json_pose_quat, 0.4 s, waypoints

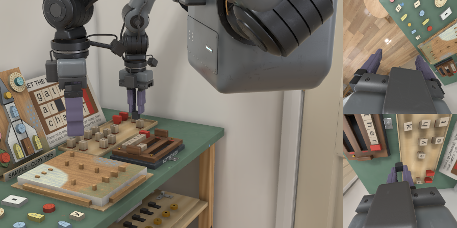R 126 -658 93, 0 0 -100, 83 -56 0, 19. L 318 -46 268, 0 0 -100, 0 -100 0, 94. Base. Camera 319 927 587, -18 -94 -31, -98 19 0
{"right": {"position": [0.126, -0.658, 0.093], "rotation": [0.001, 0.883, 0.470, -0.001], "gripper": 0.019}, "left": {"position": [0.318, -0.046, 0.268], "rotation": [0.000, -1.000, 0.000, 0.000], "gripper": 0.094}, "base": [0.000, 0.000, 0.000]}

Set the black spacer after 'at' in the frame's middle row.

{"right": {"position": [0.116, -0.523, 0.092], "rotation": [0.001, 0.899, 0.437, 0.001], "gripper": 0.000}, "left": {"position": [0.317, -0.046, 0.268]}}
